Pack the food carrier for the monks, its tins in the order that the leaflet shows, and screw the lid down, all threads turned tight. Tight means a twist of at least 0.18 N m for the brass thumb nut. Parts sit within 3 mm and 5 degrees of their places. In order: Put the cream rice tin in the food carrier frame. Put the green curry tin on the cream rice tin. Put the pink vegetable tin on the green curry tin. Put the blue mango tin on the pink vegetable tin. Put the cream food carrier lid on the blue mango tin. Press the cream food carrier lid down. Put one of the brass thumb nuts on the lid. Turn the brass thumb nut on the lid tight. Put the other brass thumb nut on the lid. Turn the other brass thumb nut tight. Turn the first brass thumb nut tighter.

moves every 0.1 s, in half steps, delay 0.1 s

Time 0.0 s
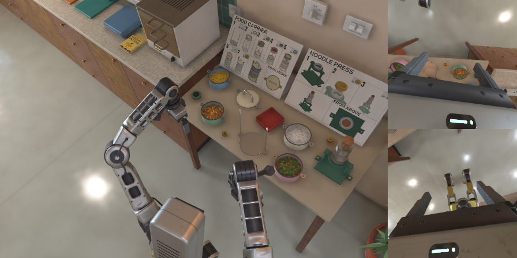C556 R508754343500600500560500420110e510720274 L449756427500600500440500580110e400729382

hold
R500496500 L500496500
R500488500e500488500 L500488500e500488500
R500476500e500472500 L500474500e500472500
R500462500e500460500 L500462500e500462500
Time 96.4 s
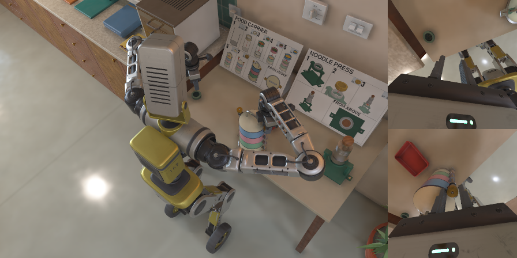C556 R539782428500600500529500404030e561734360 L465779495500600500516500401036e402739527

R500500500500398500470
R500500500500442500500
hold
hold
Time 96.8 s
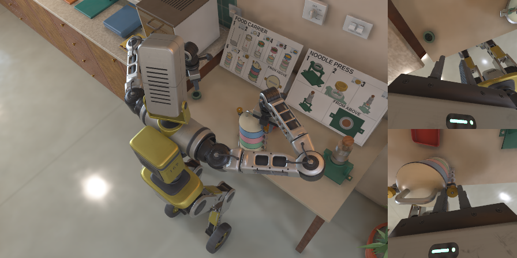C556 R539782428500600500583500445025e561734360 L465779495500600500516500401036e402739527

R500500500500520500500
R500500500500566500500
R500500500500604500500
R500500500500618500500e498492500
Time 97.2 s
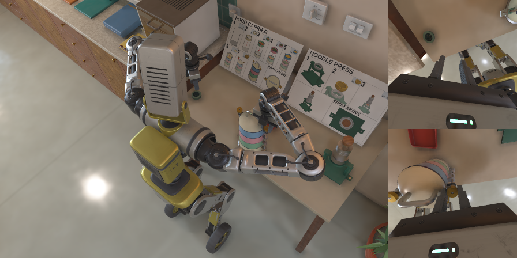C556 R539782428500600500577500436025e561734360 L465779495500600500516500401036e402739527

R500500500500620500500
R500500500500620500500
R500500500500620500500e498492500
R500500500500622500500
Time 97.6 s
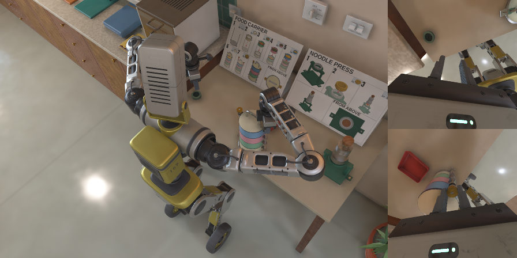C556 R539782428500600500490500400025e561733360 L465779495500600500516500401036e402739527

R500500500500622500500
R500500500500620500500
R500500500500620500500e498490500
R500500500500622500500
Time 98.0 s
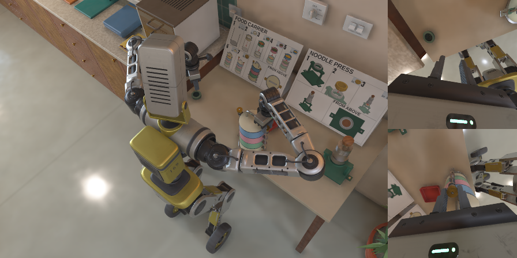C556 R539783428500600500416500445025e561732360 L465779495500600500516500401036e402739527

R500500500500622500500
R500500500500620500500
R500500500500620500500e496488499
R500500500500622500500
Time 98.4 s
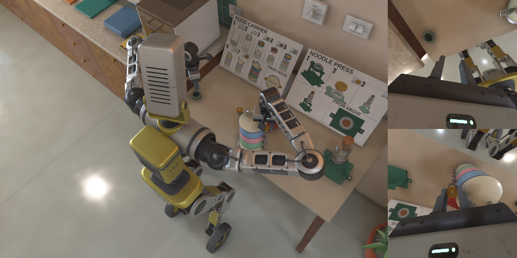C556 R539783428500600500405500531025e561731359 L465779495500600500516500401036e402739527

R500500500500622500500
R500500500500622500500
R500500500500620500500
R500500500500620500500e498492500
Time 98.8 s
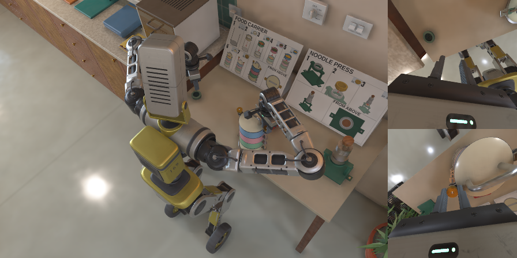C556 R539783428500600500466500594025e560729359 L465779495500600500516500401036e402739527

R500500500500622500500
R500500500500622500500
R500500500500602500500e496488499
R500500500500556500500
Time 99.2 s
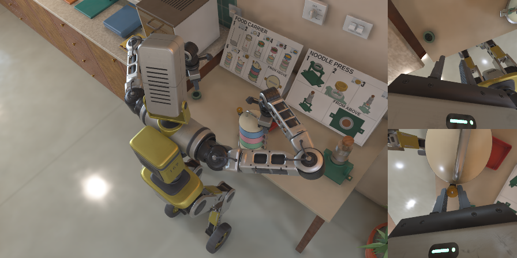C556 R539783428500600500552500585025e560728359 L465779495500600500516500401036e402739527

hold
R500500500500502500500
hold
R500500500500500500510
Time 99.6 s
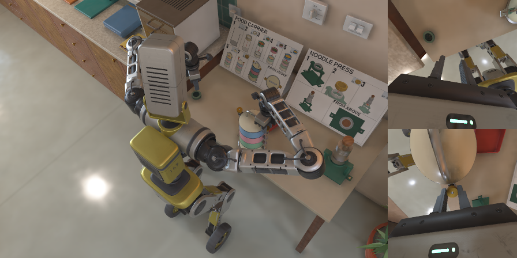C556 R539783428500600500572500570024e560727359 L465779495500600500516500401036e402739527

R500500500500500500506
hold
hold
R500500500500482500500
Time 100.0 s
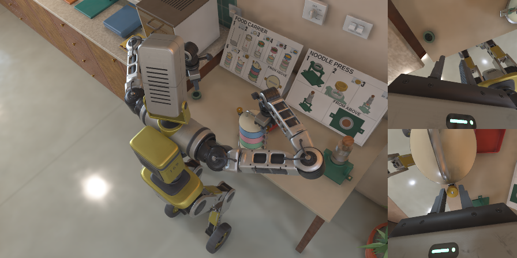C556 R539783428500600500572500570030e560727359 L465779495500600500516500401036e402739527

R500500500500436500500
R500500500500396500500
R500502500500380500500
R500500500500392500500e502504500
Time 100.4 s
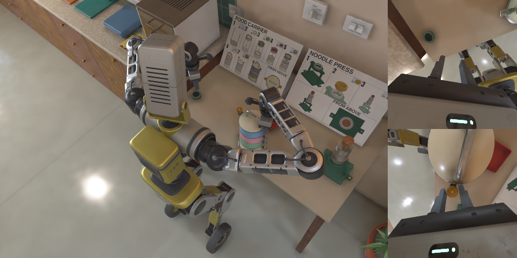C556 R539783428500600500526500597031e560728359 L465779495500600500516500401036e402739527

R500500500500422500500
R500500500500448500500
R500500500500458500500
R500500500500460500500
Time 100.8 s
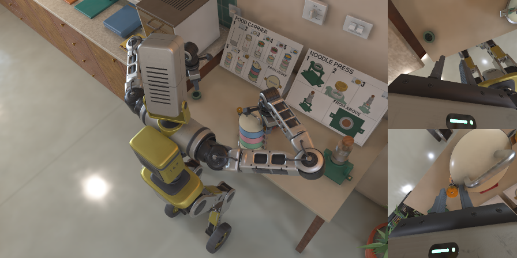C556 R539783428500600500472500596030e560729359 L465779495500600500516500401036e402739527

R500500500500462500500
R500500500500450500500
R500500500500418500500e500502498
R500500500500390500500
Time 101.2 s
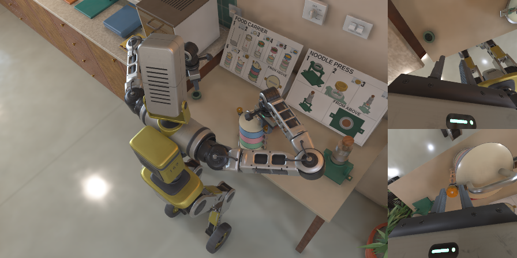C556 R539783428500600500439500580030e561730360 L465779495500600500516500401036e402739527

R500500500500380500500
R500500500500392500500e500500498
R500500500500422500500
R500500500500448500500
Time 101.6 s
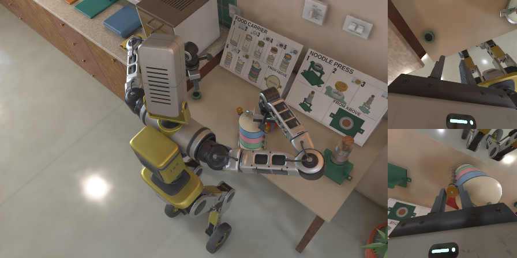C556 R539783428500600500401500511030e561731360 L465779495500600500516500401036e402739527

R500500500500458500500
R500500500500460500500
R500500500500462500500
R500500500500450500500
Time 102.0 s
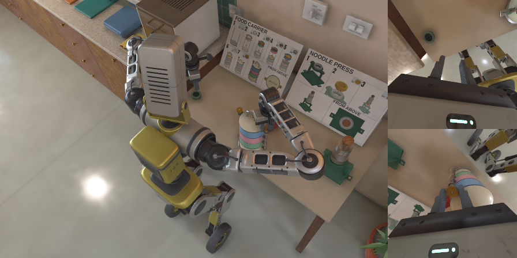C556 R539783428500600500402500479030e561731360 L465779495500600500516500401036e402739527

R500500500500418500500
R500500500500390500500e500502498
R500500500500380500500
R500500500500380500500
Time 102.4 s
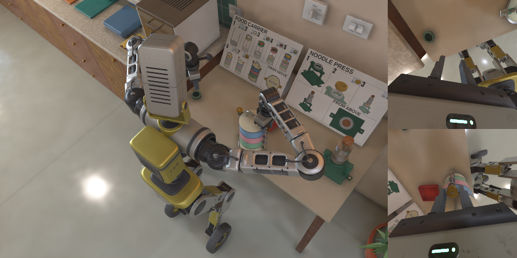C556 R539783428500600500435500424031e561732360 L465779495500600500516500401036e402739527

R500502500500380500500
R500500500500380500500e500502500
R500500500498378500500
R500500500498390500500
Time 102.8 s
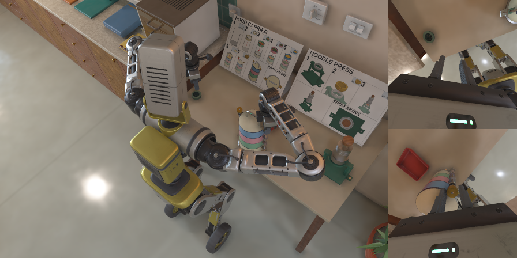C556 R539783428500600500518500402031e561733360 L465779495500600500516500401036e402739527

R500500500500422500500
R500500500500450500500
R500500500500460500500
R500500500500460500500e498494500
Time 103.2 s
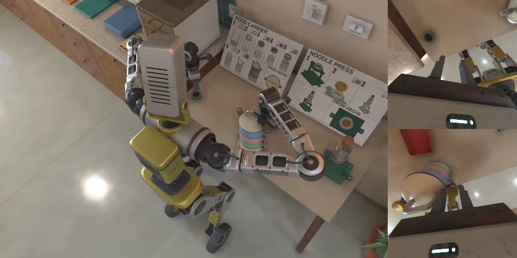C556 R539783428500600500566500425030e562734360 L465779495500600500516500401036e402739527

R500500500500460500500
R500498500500466500470
R500500500500482502500
hold
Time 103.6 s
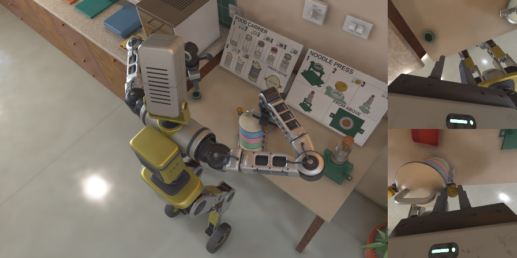C556 R539783428500600500584500445025e561734360 L465779495500600500516500401036e402739527

R500500500500500500500
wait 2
R500500500500520500500
R500500500500564500500
R500500500500590500500
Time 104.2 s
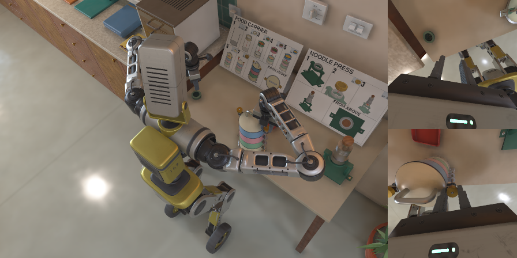C556 R539783428500600500583500444025e561734360 L465779495500600500516500401036e402739527

R500500500500576500500
R500500500500552500500
R500500500500542500500
R500500500500540500500e498490500
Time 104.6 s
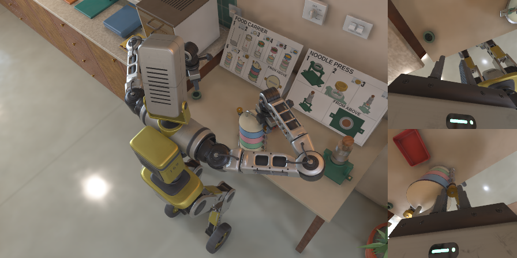C556 R539783428500600500539500408025e561734360 L465779495500600500516500401036e402739527

R500500500500540500500
R500500500500540500500
R500500500500540500500
R500500500500540500500
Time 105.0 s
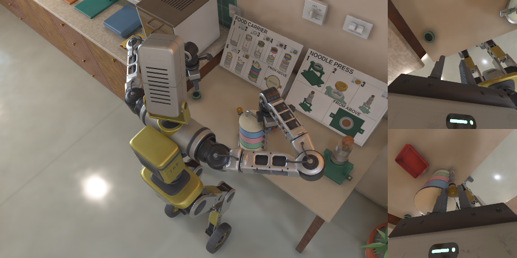C556 R539783428500600500514500401025e561733360 L465779495500600500516500401036e402739527

R500500500500538500500
R500500500500538500500
R500500500500540500500
R500500500500552500500
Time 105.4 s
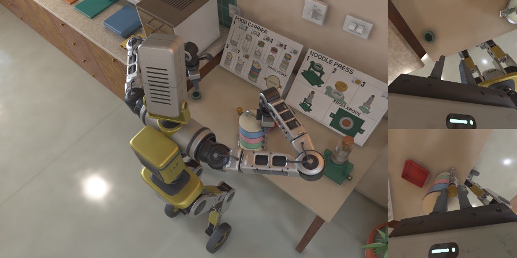C556 R539783428500600500481500402025e561733360 L465779495500600500516500401036e402739527

R500502500500582500500e498492500
R500502500500610500500
R500502500500620500500
R500502500500608500500
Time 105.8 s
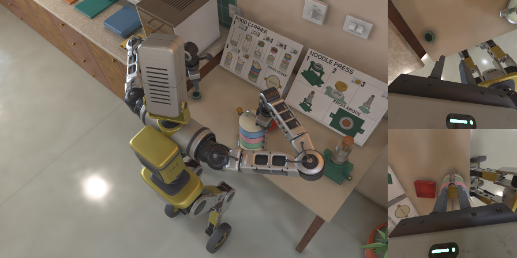C556 R539783428500600500430500429025e561732360 L465779495500600500516500401036e402739527

R500502500500578500500
R500502500500552500500e498492500
R500502500500542500500
R500502500500540500500
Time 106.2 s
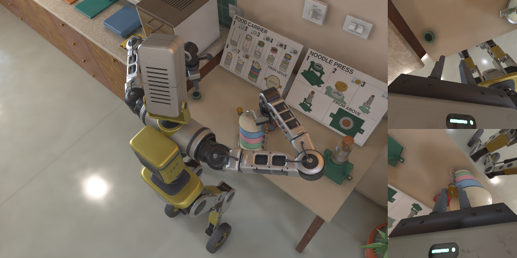C556 R539783428500600500402500478025e561731360 L465779495500600500516500401036e402739527

R500502500500540500500
R500502500500552500500
R500502500500582500500
R500502500500596500500
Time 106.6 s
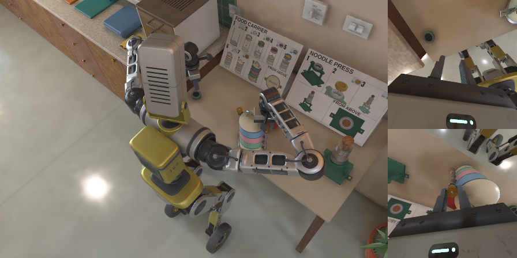C556 R539783428500600500400500509025e561731359 L465779495500600500516500401036e402739527

R500502500500576500500e498492500
R500502500500552500500
R500502500500542500500
R500502500500540500500
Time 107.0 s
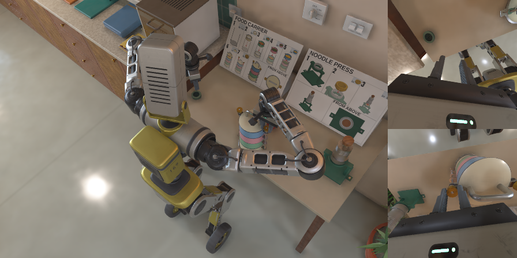C556 R539783428500600500425500566025e561730359 L465779495500600500516500401036e402739527

R500502500500538500500
R500500500500494500500
hold
R500500500500490500500
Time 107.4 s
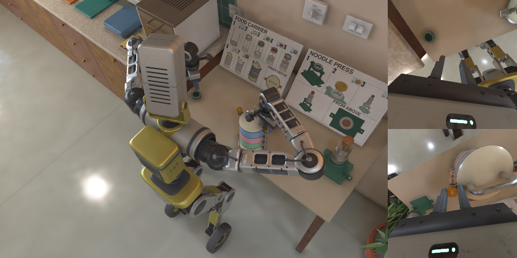C556 R539783428500600500437500578025e561730359 L465779495500600500516500401036e402739527

hold
hold
R500500500500500500510
R500500500500500500506
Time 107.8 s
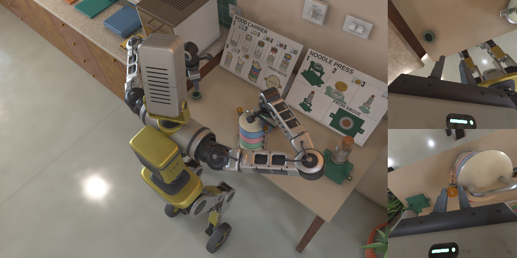C556 R539783428500600500434500575030e561730359 L465779495500600500516500401036e402739527

R500500500500494500500
R500500500500456500500
R500498500500410500500
R500498500500386500500e500500500
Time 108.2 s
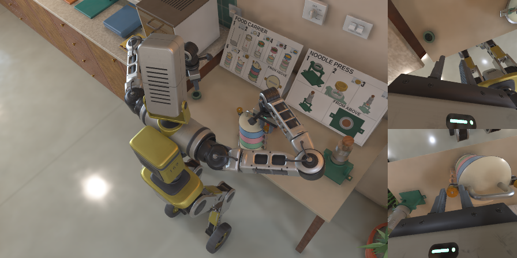C556 R539783428500600500419500558031e561730359 L465779495500600500516500401036e402739527

R500500500500382500500
R500500500500382500500
R500500500500380500500
R500500500500380500500e500500500
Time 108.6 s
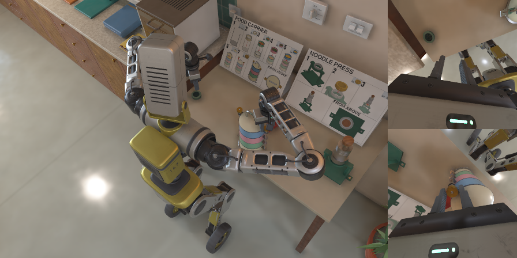C556 R539783428500600500403500475031e561731360 L465779495500600500516500401036e402739527

R500500500500382500500
R500500500500382500500
R500502500500380500500
R500500500500380500500
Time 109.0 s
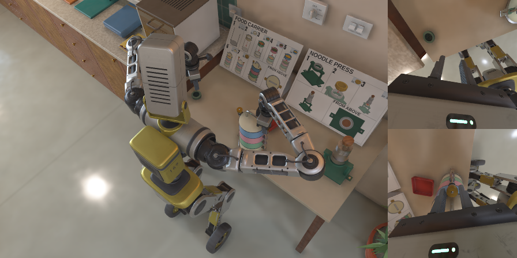C556 R539783428500600500448500415031e561732360 L465779495500600500516500401036e402739527

R500500500500380500500e500502500
R500500500500382500500
R500500500500382500500
R500500500498380500500
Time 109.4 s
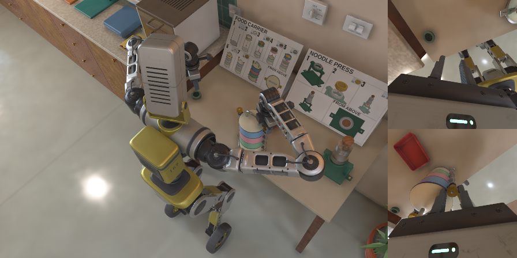C556 R539783428500600500543500410031e561734360 L465779495500600500516500401036e402739527

R500500500500380500500e500500502
R500500500500382500500
R500500500500386500469
R500500500500424500500
